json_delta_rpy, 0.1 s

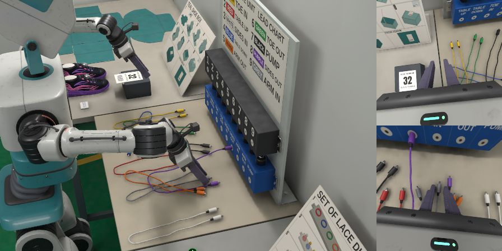R 546 -146 867, 50 -5 -87, -10 -100 0, 26. L 464 361 1021, 50 -1 -86, -2 -100 0, 27. Base. Camera 144 -1413 2047, 22 78 -58, 96 -28 -2

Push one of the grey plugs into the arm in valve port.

{"right": {"position": {"x": 0.4, "y": 0.3, "z": -0.2}, "rotation": {"roll": 0.1, "pitch": -0.2, "yaw": 0.0}, "grip": 0.00}}
